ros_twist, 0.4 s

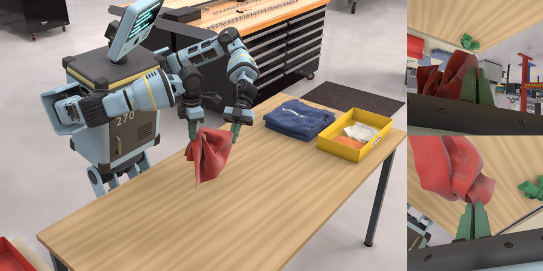R 502 -85 414, -1 -1 -100, 86 -51 0, 3. L 536 95 327, 26 -73 -64, 95 32 2, 2. Base. Camera 1349 -973 1138, -57 64 -51, 75 66 -2

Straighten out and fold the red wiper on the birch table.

right_twist: {linear: {x: 0.000, y: 0.000, z: 0.000}, angular: {x: 0.00, y: 0.00, z: 0.00}}
right_gripper: {position: 0.005}
left_twist: {linear: {x: -0.022, y: 0.055, z: 0.084}, angular: {x: 0.56, y: 0.18, z: -0.27}}
left_gripper: {position: 0.000}
cmd_vel: {linear: {x: 0.000, y: 0.000}, angular: {z: 0.000}}
